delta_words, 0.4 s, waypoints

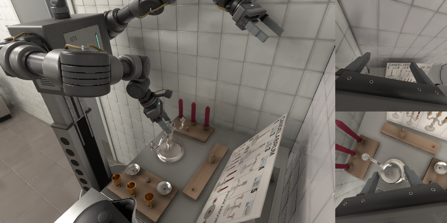R -26 476 631, 46 89 1, 3 0 -100, 69. L 316 136 625, 58 53 -62, -72 -2 -70, 110. Camera 1507, -3 54 84, 100 5 0

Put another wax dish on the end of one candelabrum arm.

R up 13 tipaway 0 L right 0 tipaway 0
